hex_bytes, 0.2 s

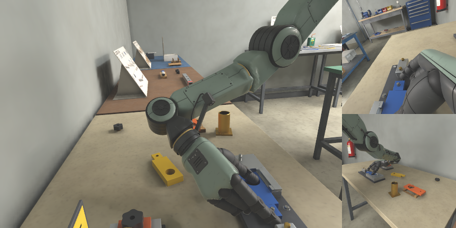R 157 312 347, 78 62 -2, -3 0 -100, 65, tips 19 -2 148, 19 112 150, 8 52 83, -14 49 74. Camera 351, -2 35 94, 100 6 0

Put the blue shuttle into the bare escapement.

8AA7E977F8157907F17277F980E8008057F17F9800804816801803821
